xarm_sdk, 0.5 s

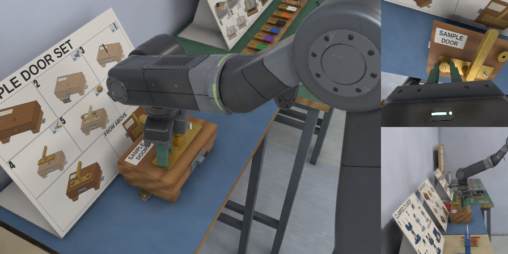R 496 202 93, 0 0 -100, 87 -49 0, 24. Base. Camera -51 343 688, 69 -25 -68, -34 -94 0
arm.set_servo_cartesian([496.3, 202.3, 93.3, -180.0, 0.0, 60.9])
arm.set_gripper_position(189)
base.move(0.0, 0.0, 0.0)

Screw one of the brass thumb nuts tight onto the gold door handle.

arm.set_servo_cartesian([497.0, 202.8, 92.8, -179.7, -0.2, 45.4])
arm.set_gripper_position(271)
base.move(0.0, -0.1, 0.0)
